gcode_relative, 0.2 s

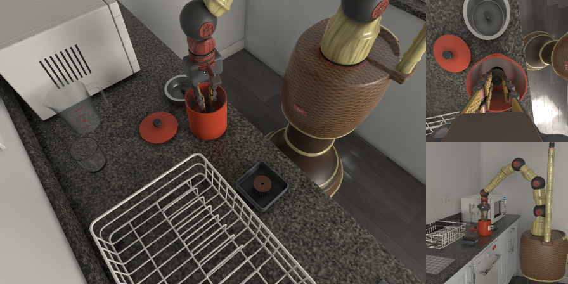R 557 -126 1021, 0 0 -100, -97 26 0, 24. Base. Camera 888 324 1666, -33 -43 -84, -75 66 -4

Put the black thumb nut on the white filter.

G91 G1 X0.2 Y0.5 Z-0.1 A0.2 B0.1 C-20.1 S16.8
